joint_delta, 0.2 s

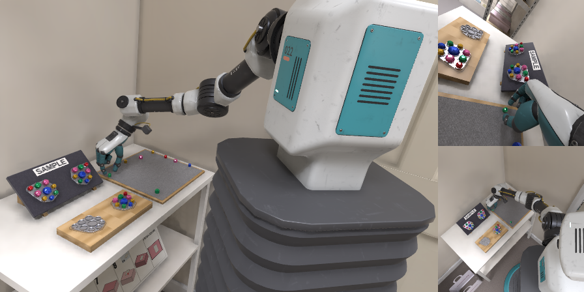R joints 10 49 55 85 -60 -70, 380 -563 38, 0 0 -100, 87 50 0, 11, tips 15 28 124, 15 65 126, 6 44 74, -10 41 66, -22 39 59. Torso joints 454. Base. Camera 316 467 591, -27 -88 -38, -96 23 15

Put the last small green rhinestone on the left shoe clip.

R521487462499499468501i500500500m500500500r500500499l500500499 B500500500
